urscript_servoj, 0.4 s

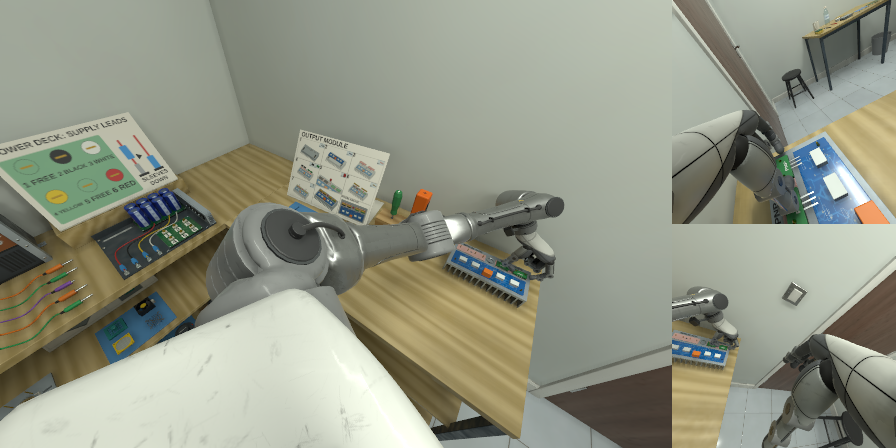R joints 95 49 -59 109 -108 96 -104, 560 -48 405, 0 0 -100, 100 0 0, 104, tips 9 -10 133, 25 112 135, 7 113 135, -11 113 131. L joints 57 18 -16 45 66 -77 -48, 782 154 55, -13 -10 -99, -46 89 -3, 23, tips 15 -24 122, 18 -77 124, 7 -48 68, -11 -47 60. Torso joints 759. Base. Head 63 45. Camera 94 72 661, 32 63 -70, 89 -46 0
servoj([1.6504, 0.8599, -1.0232, 1.8972, -1.8932, 1.6831, -1.8077]) # right
rq_move(0) # right
set_thumb([0.009, -0.010, 0.133]) # right
set_index([0.025, 0.112, 0.135]) # right
set_middle([0.007, 0.113, 0.135]) # right
set_ring([-0.011, 0.113, 0.131]) # right
servoj([0.9932, 0.3109, -0.2722, 0.7771, 1.1446, -1.3461, -0.8440]) # left
rq_move(200) # left
set_thumb([0.015, -0.024, 0.122]) # left
set_index([0.018, -0.077, 0.124]) # left
set_middle([0.007, -0.048, 0.068]) # left
set_ring([-0.011, -0.047, 0.060]) # left
set_torso([0.759])
set_base([0.000, 0.000, 0.0000])
set_head([1.0972, 0.7791])

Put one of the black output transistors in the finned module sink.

servoj([1.6521, 0.8598, -1.0224, 1.9000, -1.8922, 1.6853, -1.8049]) # right
servoj([0.8577, 0.3620, -0.2402, 1.1269, 1.1063, -1.4446, -0.6599]) # left
rq_move(199) # left
set_thumb([0.015, -0.024, 0.123]) # left
set_index([0.017, -0.077, 0.124]) # left
set_middle([0.007, -0.047, 0.074]) # left
set_ring([-0.011, -0.045, 0.066]) # left
set_base([0.000, 0.000, -0.0001])
